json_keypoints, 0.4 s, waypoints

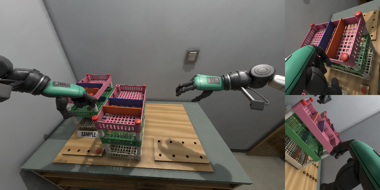R 433 -245 1196, 45 30 -84, 17 90 41, 70, tips 15 4 124, 23 89 125, 6 89 125, -10 41 66, -21 39 59. L 375 181 1191, 0 -4 -100, -53 85 -4, 19, tips 17 -24 106, 17 -71 108, 6 -43 74, -10 -40 65, -22 -39 59. Base. Camera 101 -10 1442, 83 -9 -56, -10 -99 0
{"right": {"points": [379.9, -281.1, 1297.5, 425.6, -285.2, 1177.9, 441.0, -204.7, 1214.7], "thumb": [15.0, 4.2, 124.1], "index": [23.3, 88.9, 125.3], "middle": [6.5, 89.2, 125.4], "ring": [-10.1, 40.5, 65.6], "little": [-21.3, 38.9, 59.1]}, "left": {"points": [374.5, 186.5, 1311.0, 364.5, 197.6, 1190.3, 384.8, 164.9, 1191.8], "thumb": [17.4, -23.5, 106.5], "index": [16.7, -70.7, 108.0], "middle": [6.2, -43.5, 73.9], "ring": [-9.9, -40.3, 64.6], "little": [-21.5, -39.1, 58.9]}, "base": [0.0, 0.0, 0.000]}

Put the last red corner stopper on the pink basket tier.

{"right": {"points": [379.9, -280.6, 1297.6, 425.6, -284.9, 1177.9, 441.0, -204.2, 1214.8], "thumb": [15.1, 4.1, 124.1], "index": [23.2, 89.1, 125.2], "ring": [-10.2, 40.4, 65.8], "little": [-21.0, 39.0, 59.2]}, "left": {"points": [380.5, 200.3, 1153.5, 368.2, 214.7, 1033.5, 392.7, 184.9, 1033.6], "thumb": [16.4, -23.6, 106.5], "index": [16.6, -70.8, 108.0], "middle": [6.0, -43.7, 74.2], "ring": [-9.9, -40.4, 65.8], "little": [-21.4, -39.1, 59.3]}}
